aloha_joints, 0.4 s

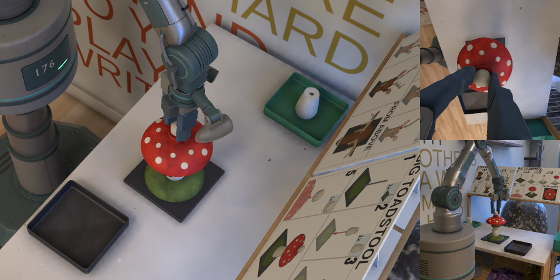R joints -1 34 105 -1 41 110, 569 6 214, 0 -1 -100, 95 -32 0, 30. Torso joints 318. Camera 997 -574 1317, -29 46 -84, 77 63 8
[-0.014, 0.591, 1.830, -0.013, 0.720, 1.920, 0.34, 0.318]

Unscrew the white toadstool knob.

[-0.035, 0.589, 1.834, -0.001, 0.723, 0.962, 0.22, 0.318]
